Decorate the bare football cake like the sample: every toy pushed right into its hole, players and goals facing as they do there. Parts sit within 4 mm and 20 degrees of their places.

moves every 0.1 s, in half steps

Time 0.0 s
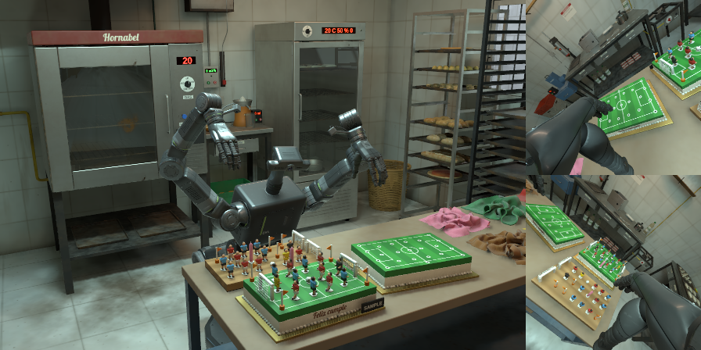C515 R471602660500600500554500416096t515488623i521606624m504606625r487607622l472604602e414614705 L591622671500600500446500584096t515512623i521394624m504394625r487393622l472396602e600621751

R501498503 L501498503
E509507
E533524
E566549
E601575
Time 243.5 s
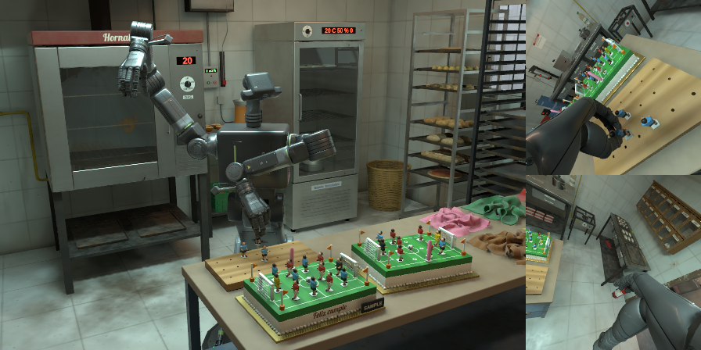C515 R397543670500600500488500401096t515488623i521606624m504606625r487607622l472604602e387541755 L496662650519598509459500591007t515466624i524444625m507443625r490459558l479461553e550587661

L581454478500530500500e601440530
L607456472500540500500r499499499e645470539
L625458467500546500500
L636458465499550502500r500499499l500499499
L636458465499552502500
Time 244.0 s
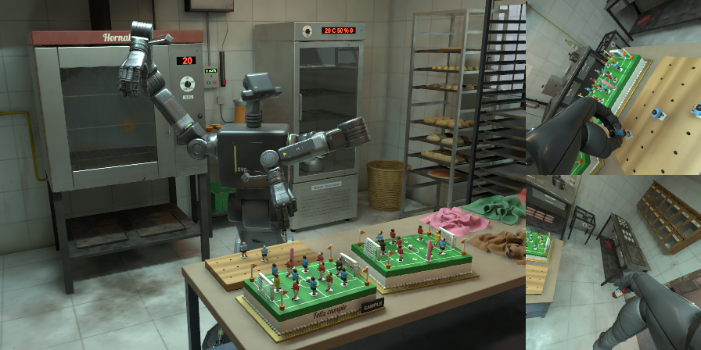C515 R397542670500600500488500401096t515488623i521606624m504606625r487607622l472604602e387541755 L521652643521598502490500600007t515466624i524444625m507443625r490458557l478459551e584580673

L636460465500552500500
L637462463500552500500e649544637
L637466463500552500500
L637468463500552500500
L638474462500552500500
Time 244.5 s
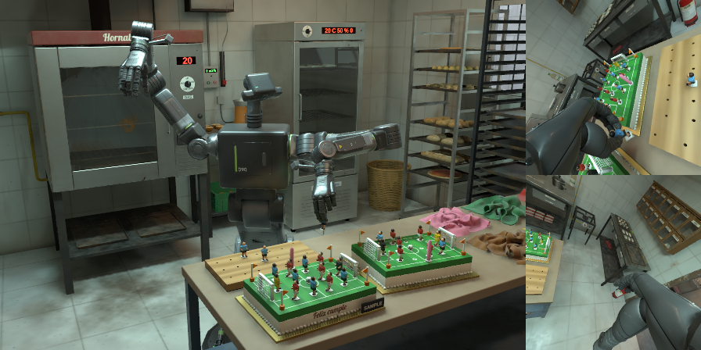C515 R397542670500600500488500401096t515488623i521606624m504606625r487607622l472604602e387541755 L553643634519598494533500594007t515466624i524444625m507443625r490458556l478458551e618592704

L637478460498552499500
L637484460498554499500
L635490462499554497500
L635496462501554498500
L634504464501554498500
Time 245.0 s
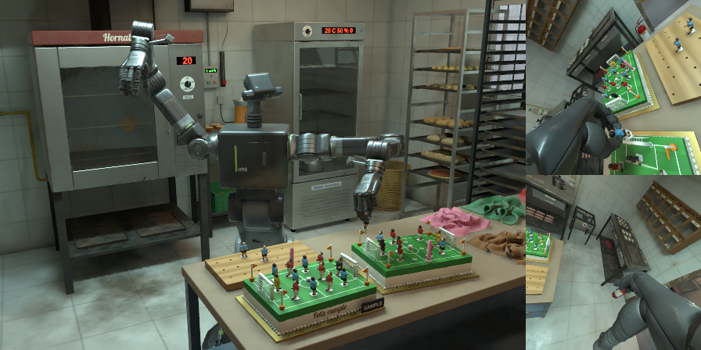C515 R397542670500600500488500401096t515488623i521606624m504606625r487607622l472604602e387541755 L586640625514598487569500572007t515466624i524444625m507443625r490458556l478458551e625602718

L633512463498554499500t503483494i498508497m499507496r499499499e488482472
L628518462498550499500e482480449
L614524465498544499500
L598532470501540498500
L572534479499530497500
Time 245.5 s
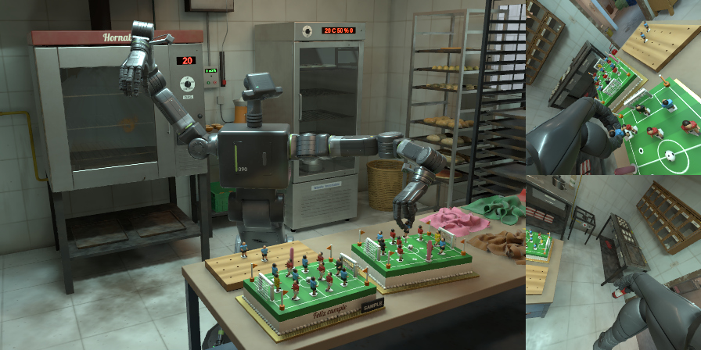C515 R398542670500600500488500401096t515488623i521606624m504606625r487607622l472604602e387541755 L615646616507598483592500540007t516466624i523444625m506443624r490457556l478458551e620599706

L546534486498518499500
L523532494498508499500
L508526498
L502518501
L499510502501500498500
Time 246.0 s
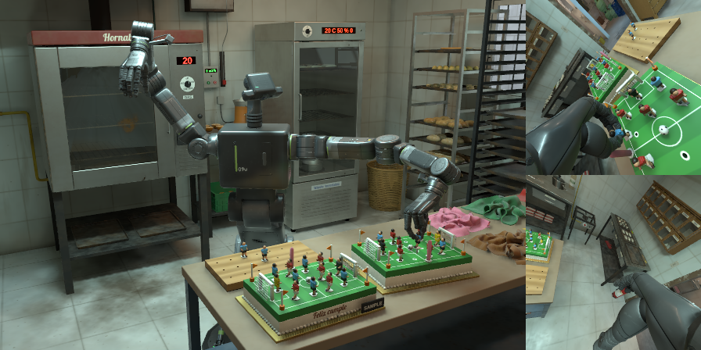C515 R397542670500600500488500401096t515488623i521606624m504606625r487607622l472604602e387541755 L622653614506598482595500532007t516466624i523444625m506443624r490457556l478458551e616601699

L497504501
hold
L498498499
hold
hold
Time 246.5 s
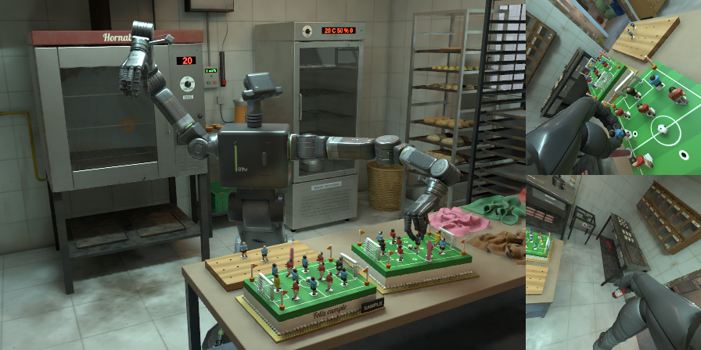C515 R397542670500600500488500401096t515488623i521606624m504606625r487607622l472604602e387541755 L622654614506598482595500532007t516466624i523444625m506443624r490457556l478458551e616601698

hold
hold
hold
L494496501
hold
L494496501
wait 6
L494506501501508498500
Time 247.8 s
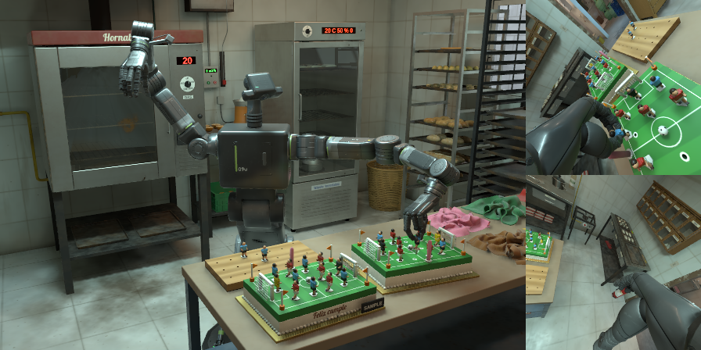C515 R397542670500600500488500401096t515488623i521606624m504606625r487607622l472604602e387541755 L621654615506598482595500531007t516466624i523444625m506443624r490457556l478458551e616601699

L491514503504512498500
L490516500504512498500
L493512495
L496508492t501483494i499508498
L496508495
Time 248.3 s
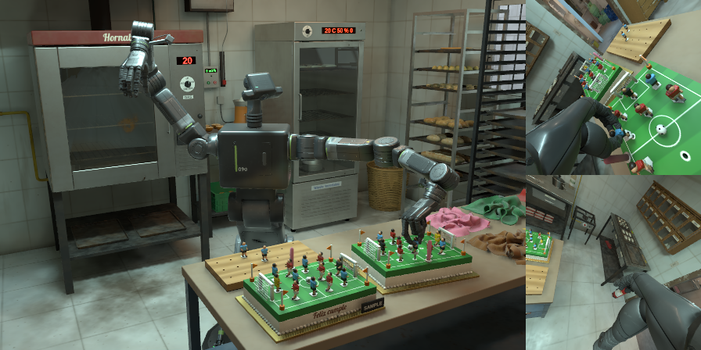C515 R397542670500600500488500401096t515488623i521606624m504606625r487607622l472604602e387541755 L620657614506598484597498525007t515465624i524444626m506443625r490457556l478458551e614603695

L497510498
L499514502
L499516502
L499518502
L499516502
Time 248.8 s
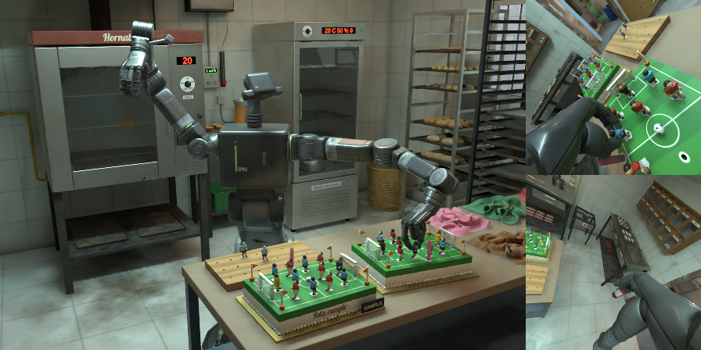C515 R397542670500600500488500401096t515488623i521606624m504606625r487607622l472604602e387541755 L620661614506598484597498525007t515465624i524444626m506443625r490457556l478458551e614604695

L499512502
hold
hold
hold
hold
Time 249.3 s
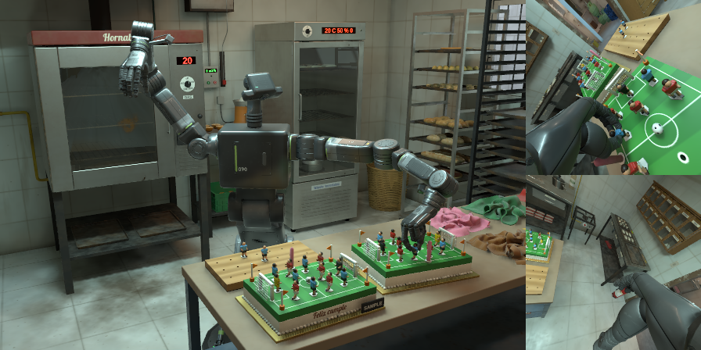C515 R397542670500600500488500401096t515488623i521606624m504606625r487607622l472604602e387541755 L620662614506598483597498525007t515466624i524444626m506443624r490457556l478458551e614605695

hold
hold
Lt502488496i499506498m499505498
L498496499t500497499i500502499m500501499
Lt500501500i500499500m500499500
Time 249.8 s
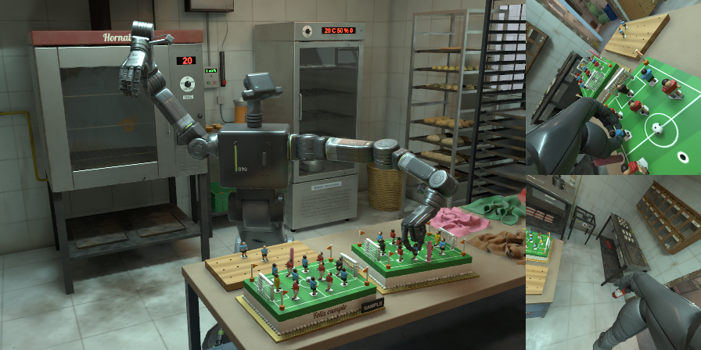C515 R397542670500600500488500401096t515488623i521606624m504606625r487607622l472604602e387541755 L620662614506598484597498525008t515467624i524444626m506443625r490457556l478458551e614605695

Lt500501500i500498500m500499500
Lt500501500i500498500m500498500
L499496502t500502500i500497500m500497500
L499490502t500506500i500492500m500494500r500501502l500501501
L499484502t500507500i499491500m500493501r500502504l500501504
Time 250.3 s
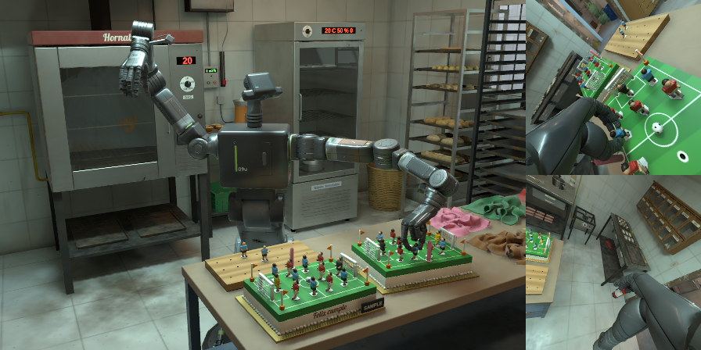C515 R397542670500600500488500401096t515488623i521606624m504606625r487607622l472604602e387541755 L620662614506598484597498525019t515471624i524437626m506437625r490458557l478459551e614605695

L497476501t500504500r501503504l500501503
L496472499500498500500m500497500r500501505l501501505e501482506
L486468503500496500500
L472466505500490500500m500499500r500500503l500500503
L448464513500482500500r500500502l500500502
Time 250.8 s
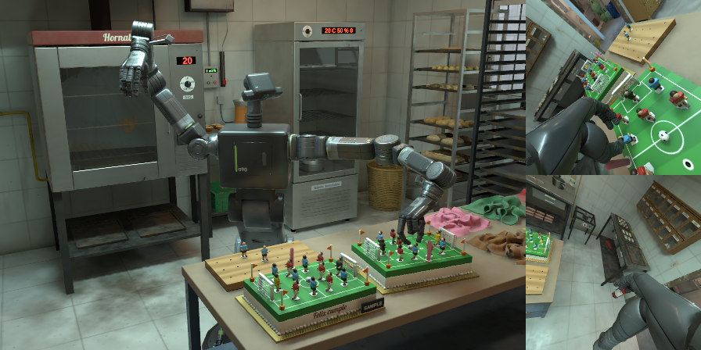C515 R397542670500600500488500401096t515488623i521606624m504606625r487607622l472604602e387541755 L617655614507598484595498530026t515474624i523432626m506433625r490460563l478460557e616601698

L421460519498472499500r500500502
L394460524498462499500r500500502
L374460527498454499500r500500502l501500501
L363460530499452502500
L363460530499452502500r500500501
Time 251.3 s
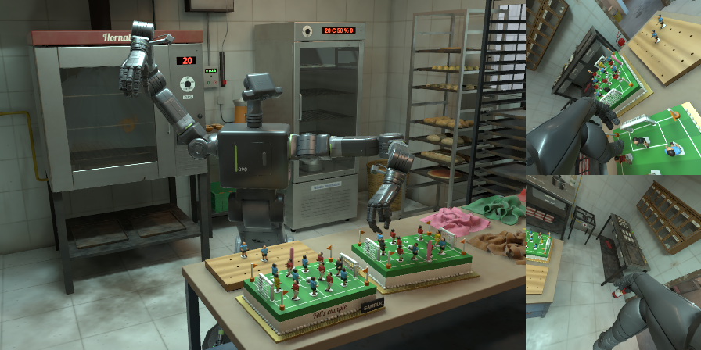C515 R397542670500600500488500401096t515488623i521606624m504606625r487607622l472604602e387541755 L594647620513598486583497556026t515474624i523432626m506433625r490460565l479460559e623601713

L363462530499452502500l500501501e500484507
L363462530499450502500e490468483
L363464530499450502500
L364468528499450502500
L367472527501450503500
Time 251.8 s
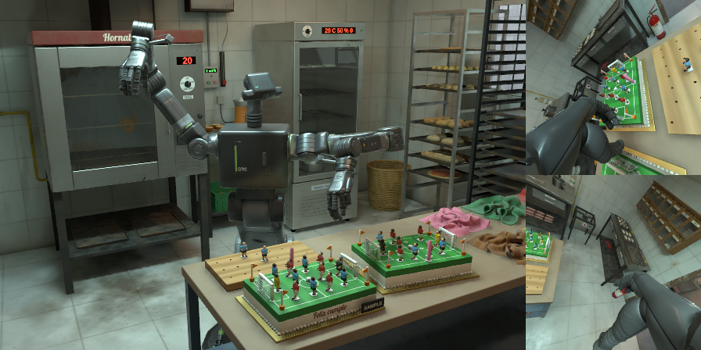C515 R397542670500600500488500401096t515488623i521606624m504606625r487607622l472604602e387541755 L559638628518598491550499586026t515474624i523432626m506433625r490460566l479461560e620594708

L367474527501450503500e434426416
L367478527500450500500e414416407
L367480527500450500500e392414403
L366486529500450500500e372420404
L366492529499450502500e353430411
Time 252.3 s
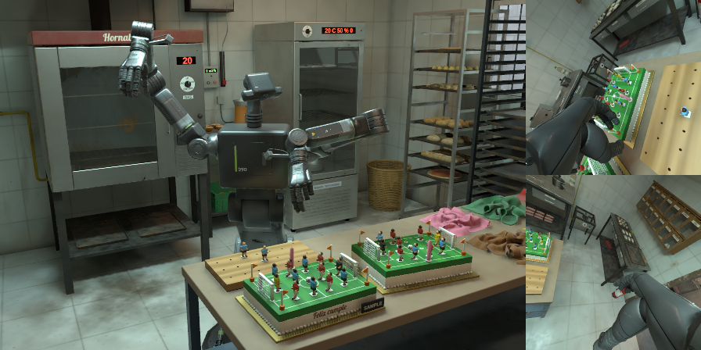C515 R397542670500600500488500401096t515488623i521606624m504606625r487607622l472604602e387541755 L530634634520598498516499599026t515474624i523432626m506433625r490460566l479461560e599575687

L366502529500450500500e340444419
L367510527500450500500e330460429
L369522528500450500500e324478442
L371530528500452500500e326496456
L386548528500456500500
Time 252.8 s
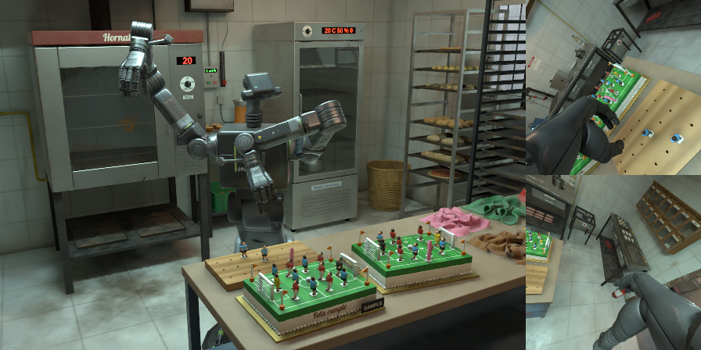C515 R397543670500600500488500401096t515488623i521606624m504606625r487607622l472604602e387541755 L495638642520598507471499596026t515474624i523432626m506433625r490460566l479461560e558566671

L405558522500464500500
L434574518499474502500
L462584510499484502500
L485586504e457546485
L496578502500498500500
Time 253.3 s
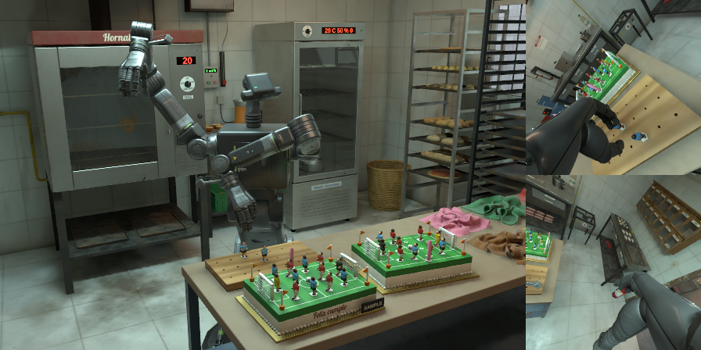C515 R397542670500600500488500401096t515488623i521606624m504606625r487607622l472604602e388541755 L483657645518598509456500590026t515474624i523432626m506433625r490460566l479461560e536577665

L502560501
L502542501
L502524501
L502512501
hold
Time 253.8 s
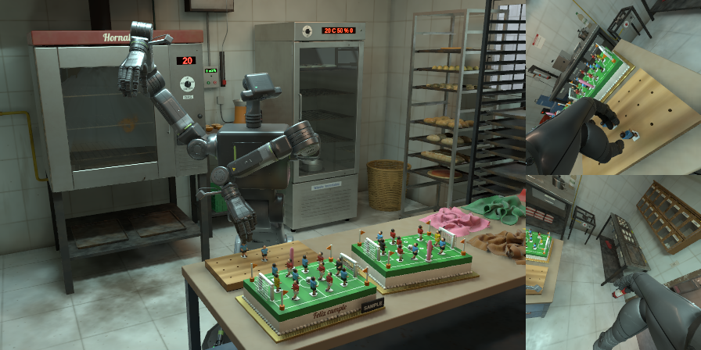C515 R397542670500600500488500401096t515488623i521606624m504606625r487607622l472604602e388541755 L483665645519598509456500590026t515474624i523432626m506433625r490460566l479461560e533582664

hold
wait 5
L504500501
L507500500
hold
hold
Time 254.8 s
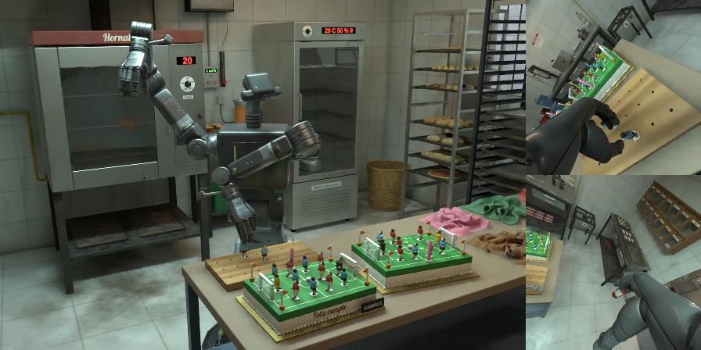C515 R397542670500600500488500401096t515488623i521606624m504606625r487607622l472604602e388541755 L483665645519598509456500590026t515474624i523432626m506433625r490460566l479461560e534583664

hold
L498512503t500498500i500503500m500502500
L495528504t500495500i500506500m500505500
L495536504i500506500m500505500
L499528502t500496500i500507500m500505500
L502518501t500496500i500506500m500505500
